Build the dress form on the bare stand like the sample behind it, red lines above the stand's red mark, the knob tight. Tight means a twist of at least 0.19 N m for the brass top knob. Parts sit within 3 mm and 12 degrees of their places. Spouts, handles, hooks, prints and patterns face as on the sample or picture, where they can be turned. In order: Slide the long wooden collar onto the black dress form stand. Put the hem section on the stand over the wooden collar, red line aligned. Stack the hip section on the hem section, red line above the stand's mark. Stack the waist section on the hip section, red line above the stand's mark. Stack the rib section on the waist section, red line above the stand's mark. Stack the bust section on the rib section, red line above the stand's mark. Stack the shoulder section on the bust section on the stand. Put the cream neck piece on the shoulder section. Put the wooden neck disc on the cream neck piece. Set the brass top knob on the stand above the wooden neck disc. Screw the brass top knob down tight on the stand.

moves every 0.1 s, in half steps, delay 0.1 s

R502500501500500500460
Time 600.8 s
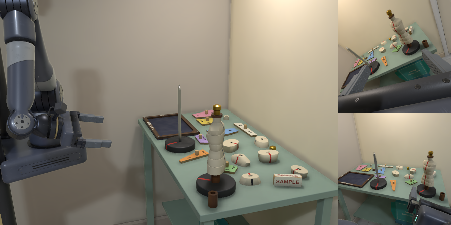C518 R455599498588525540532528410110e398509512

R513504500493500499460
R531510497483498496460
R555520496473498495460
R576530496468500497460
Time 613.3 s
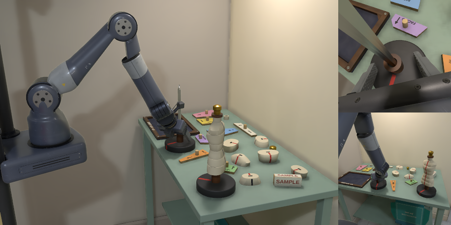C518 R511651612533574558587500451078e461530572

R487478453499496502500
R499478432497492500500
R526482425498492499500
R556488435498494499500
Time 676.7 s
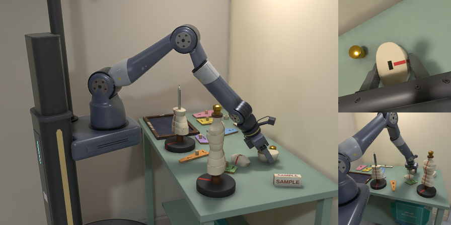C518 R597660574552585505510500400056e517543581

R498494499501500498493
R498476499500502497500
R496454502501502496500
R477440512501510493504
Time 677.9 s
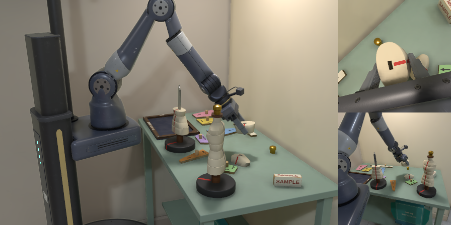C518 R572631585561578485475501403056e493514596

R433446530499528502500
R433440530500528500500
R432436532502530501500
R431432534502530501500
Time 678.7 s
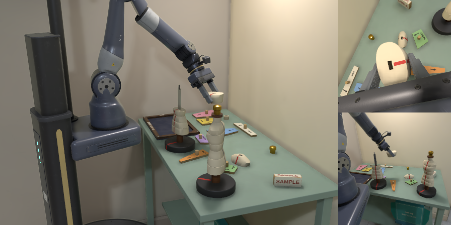C518 R542603599547580463436502423056e456498604

R431426534505526504500
R429430532506528505500
R422436531506528505500
R417456528503528505500
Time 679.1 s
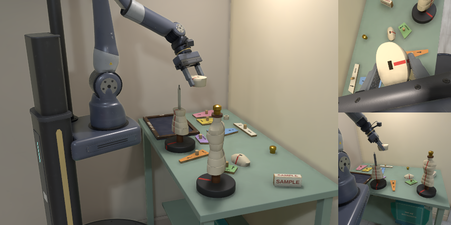C518 R525588606536583458422502437056e440496599

R418480520503526505500
R436500512502520504500
R456508506500512503500
R480508502499506502500
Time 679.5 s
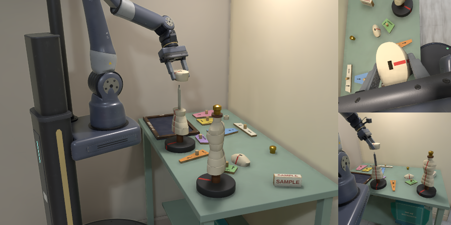C518 R511587609527585455414500449056e434496596

R496502499
hold
hold
hold
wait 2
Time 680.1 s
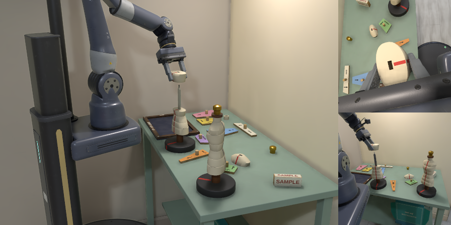C518 R510587609527585454414500450056e434496596

R503502500
hold
hold
hold
R500510500
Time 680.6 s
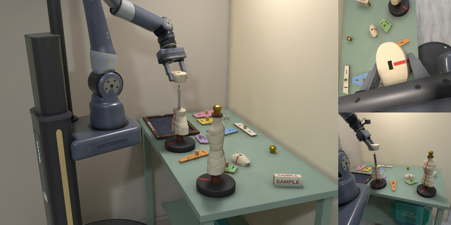C518 R510588609527585454414500450056e434496596

R500520500
R501526498
R501524498
R500524500
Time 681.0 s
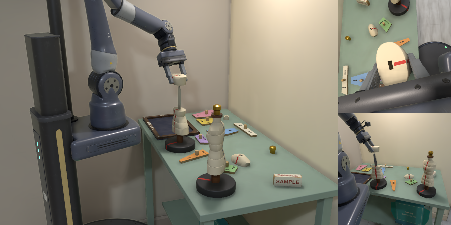C518 R510592609527585454414500450056e437496598

R498524499
R500530500
R500540500
R500558500
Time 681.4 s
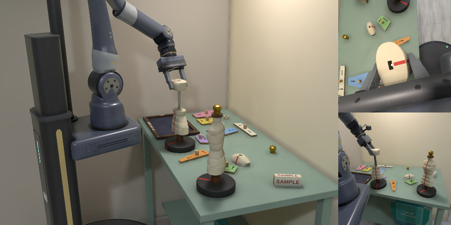C518 R510598609527585454414500450056e441496601

R500570500
R500570500
R500562500
R500546500
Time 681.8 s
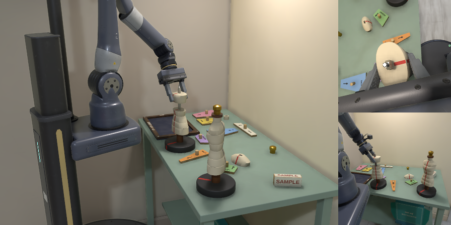C518 R510613609527585454414500450056e453497608

R498528499
hold
R498502499
hold
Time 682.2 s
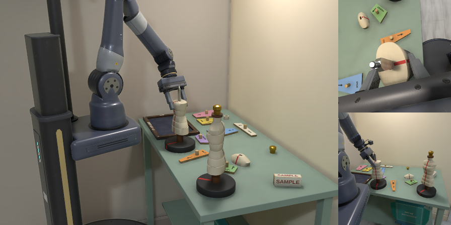C518 R510618609527585454414500449056e456498610

hold
R500502500502500501540
R500502500502500501540
R500502500500500500540
R500500497500500500540
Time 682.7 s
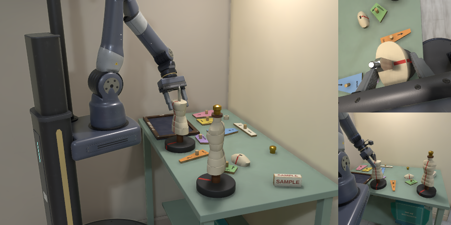C518 R510618609527585454414500449074e456498610

R500500497500500500534
hold
R500498500
hold
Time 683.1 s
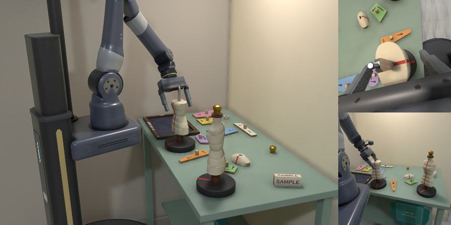C518 R510618609527585454414500449108e456498610

hold
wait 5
R496492507
R488478521502498501500
R491462514502492501500
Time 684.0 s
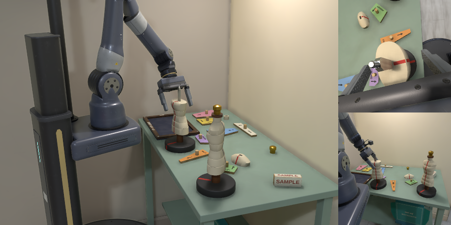C518 R510617610527585455414500449108e454498609

R511446483502486501500
R534440458502480501500
R549442450501476498500
R562454447499472494500
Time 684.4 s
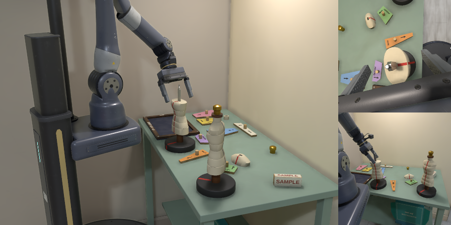C518 R514605606531586459421500439108e442496600

R573466443498468493500
R576484443494464492500
R572506448492464491500
R564528454492464491500
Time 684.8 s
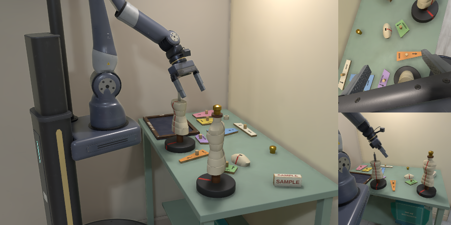C518 R529600594545583467438502422108e443496599

R556542461492462494500
R549552466493462496500
R547556469494462498500
R541556472496462499500
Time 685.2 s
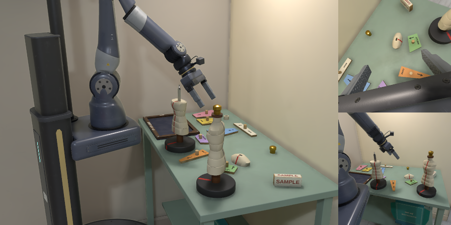C518 R541609586556580476461499408108e457498598

R537556474499460502500
R536554475500460503500
R534550474500462503500
R533546476500464503500
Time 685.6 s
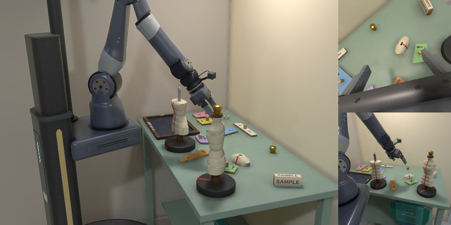C518 R549621580560580492490498401108e473503591

R532546477499462504500
R530546476499462504500
R530546476500462503500
R529544477500462503500
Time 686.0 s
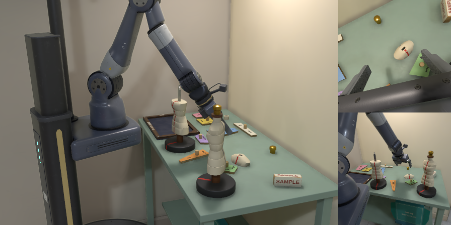C518 R556631575557582509518498402108e486511582

R529546477499462504500
R528546479499462504500
R528548482499462504500
R524548486499468504500
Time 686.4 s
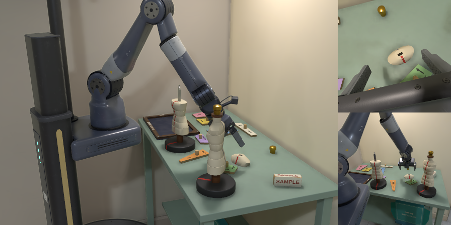C518 R563641571549583524546498411108e496521572

R518544494502476504500
R510532500500486503500
R504514501499494502500
hold
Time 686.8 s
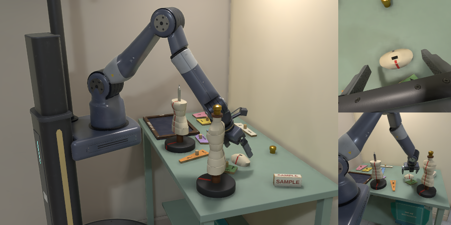C518 R566650569542585532559500420108e502528569

hold
R497498500
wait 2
R496498502
hold
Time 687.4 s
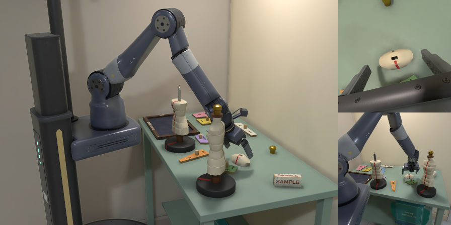C518 R566650569542585531560500420108e502528569

hold
R500498500
hold
R500500500
R503514503
R508528506
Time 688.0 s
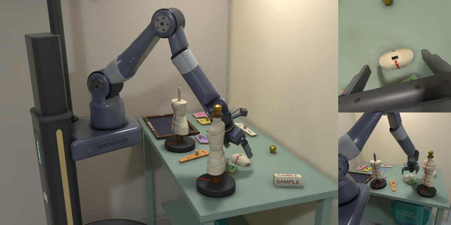C518 R566651570542585531560500420108e502529569

R511540509
R511542509
R508534509
R505524507
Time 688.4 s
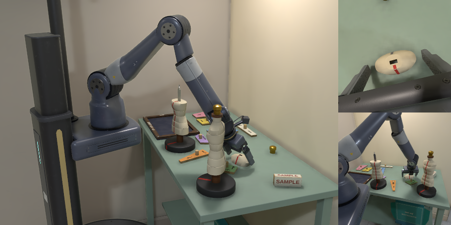C518 R569659571542585532560500420108e507535568

hold
R500502500
hold
hold
R499500502501500498475
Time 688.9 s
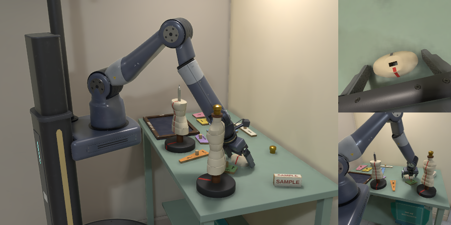C518 R569661572542585531560500420108e508537568

hold
hold
hold
hold
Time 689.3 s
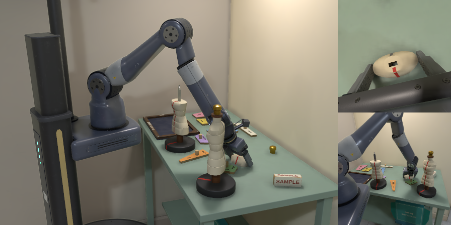C518 R569661572543584532560500420087e508537568

hold
R498496499
R498478499500500500496
R497454503
R487430513499502502500
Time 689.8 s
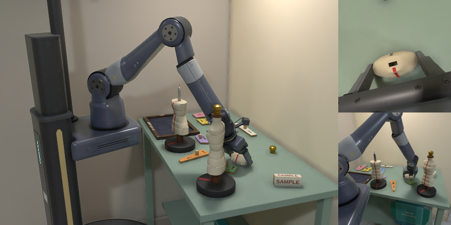C518 R569656572543584532559500420087e506533569

R477416522
R466412532500502503500
R460414539500504503500
R453416544500504503500
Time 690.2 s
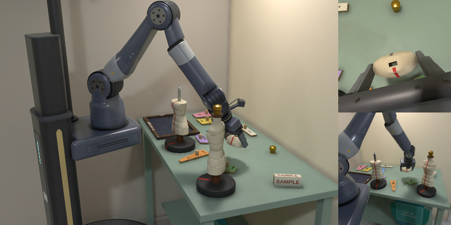C518 R562638578542585530557500418087e494518577

R453420544499502502500
R452422546499502502500
R450422547
R449422546502504501500
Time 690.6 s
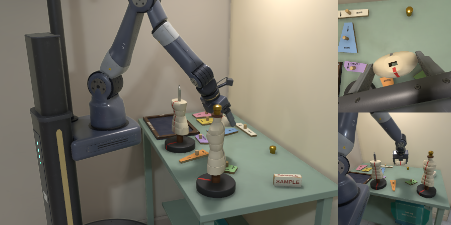C518 R552621588542586528556500417087e477505587

R449422546503504500500
R449422546501504498500
R448424548501502498500
R446424549503502497500
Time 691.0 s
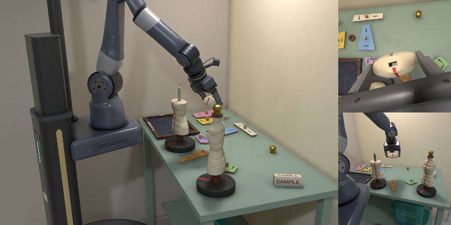C518 R540604598544585528553500415087e455497595

R445426548504504498500
R440430547504504498500
R435438545504504498500
R425458537
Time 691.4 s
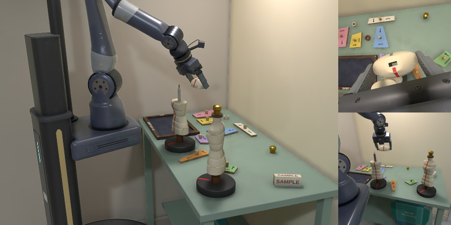C518 R527590608547584528550501414087e429496600

R423480527499502502500
R438498516497500503500
R459510505496500502500
R482510500
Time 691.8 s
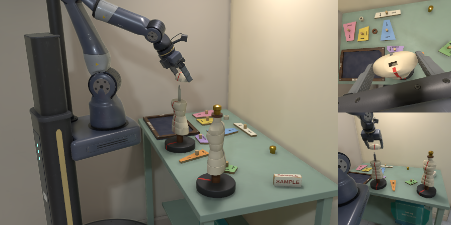C518 R514588611546585526550500413087e413499600

hold
R500500500
hold
R498500499
R494506498499498504500
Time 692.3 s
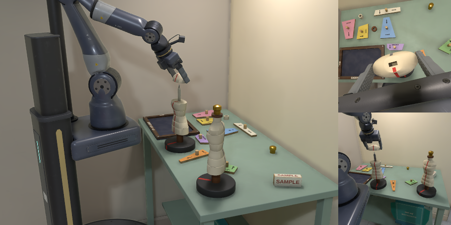C518 R513589612546585526549500413087e412500600

R490510500496498507500
R492516501497498503500
R497522500501500498500
R500524500504500495500
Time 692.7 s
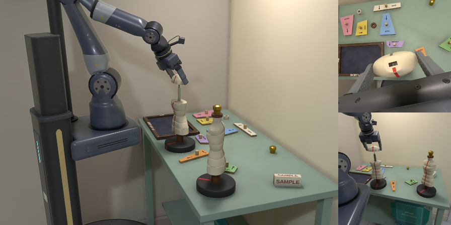C518 R511591612544586525551500414087e413499600

R500524500
R501526498
R501532498
R501546498
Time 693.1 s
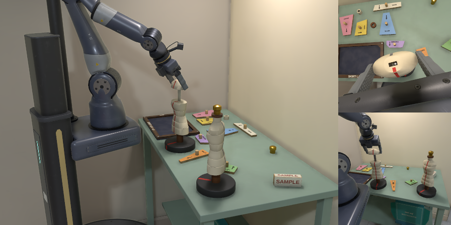C518 R511597612545585527551500414087e417498600

R500560500
R500552500
R498538499
R498518499
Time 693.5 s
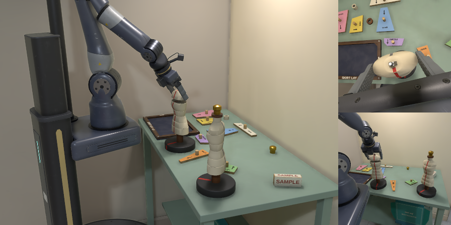C518 R511608612545585527551500414087e429496599

R500506500
hold
hold
R500502500500500500518
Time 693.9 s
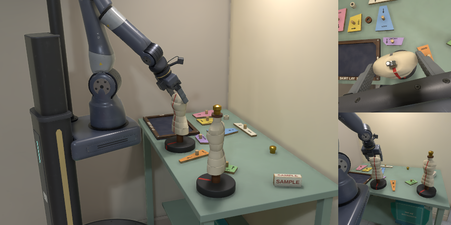C518 R511609612545585527551500414087e430496599

hold
hold
hold
R506494502499498502500
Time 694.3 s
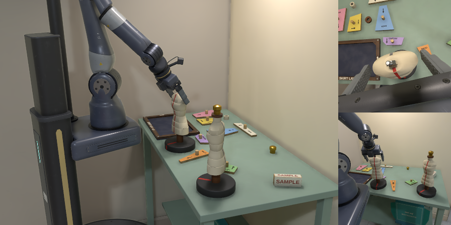C518 R511610612546585526551500414105e430496599

R512486507496492502500
R526476522496486502500
R542464543496480502500
R556464562499478502500
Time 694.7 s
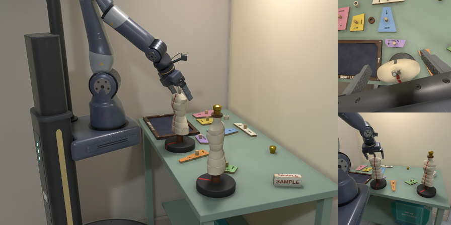C518 R517605617542586528559498419105e432496598

R562472575499478502500
R565492582500480500500
R563510584502482501500
R560526584502484501500
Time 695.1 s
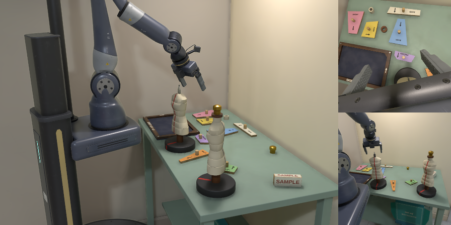C518 R530602633536587533570498429105e447496600

R559536583503486500500
R556544580503488500500
R556548580503490500500
R554550579504492498500
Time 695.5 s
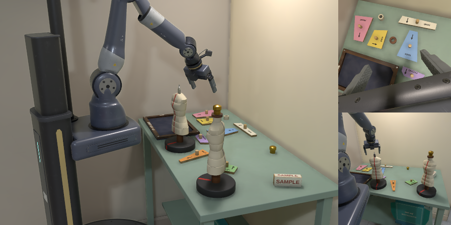C518 R542611651532587537577499436105e468501609

R551552576504492498500
R551556576504492498500
R550558575504492498500
R550560575505494497500
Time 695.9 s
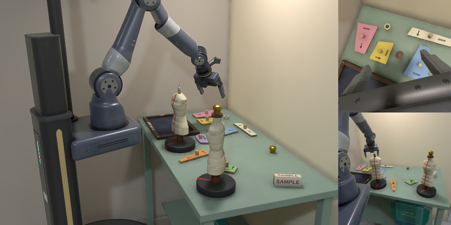C518 R553623668530586541580500441105e484511620

R548560574505494497500
R548562574504494495500
R546562570504494495500
R545564568505494497500
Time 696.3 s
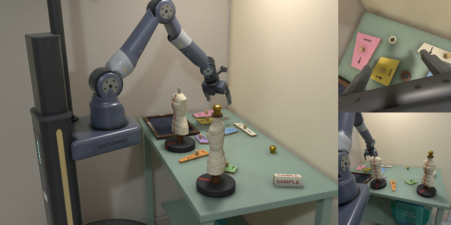C518 R564636685530584545583500445105e497525631

R541562563505494497500
R534552549505496497500
R523538532504496495500
R513520516
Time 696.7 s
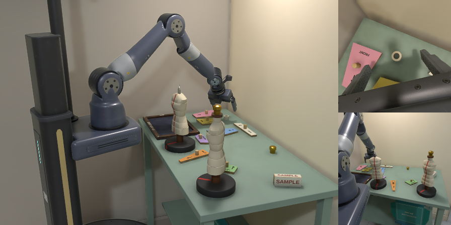C518 R571648696530582549585500448105e505538638

R505508507
hold
R500498497
hold
hold
